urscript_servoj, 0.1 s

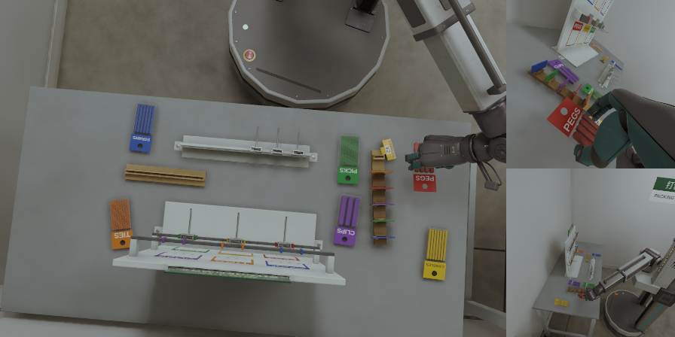R joints -54 77 165 148 97 -51, 481 410 819, 6 1 -100, 31 -95 1, 51, tips 15 12 122, 24 79 123, 6 79 123, -9 29 69, -17 30 59. Torso joints 668. Base. Camera 757 50 2066, -9 -3 -99, -34 94 0
servoj([-0.9400, 1.3352, 0.165, 2.5857, 1.6885, -0.8950])
rq_move(114)
set_thumb([0.015, 0.012, 0.122])
set_index([0.024, 0.079, 0.123])
set_middle([0.006, 0.079, 0.123])
set_ring([-0.009, 0.029, 0.069])
set_little([-0.017, 0.030, 0.059])
set_torso([0.668])
set_base([0.000, 0.000, 0.0000])

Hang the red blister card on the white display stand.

servoj([-0.9237, 1.3460, 0.134, 2.4904, 1.6065, -0.8188])
rq_move(155)
set_thumb([0.015, 0.023, 0.120])
set_index([0.023, 0.072, 0.122])
set_middle([0.006, 0.071, 0.121])
set_ring([-0.009, 0.029, 0.066])
set_little([-0.017, 0.031, 0.058])
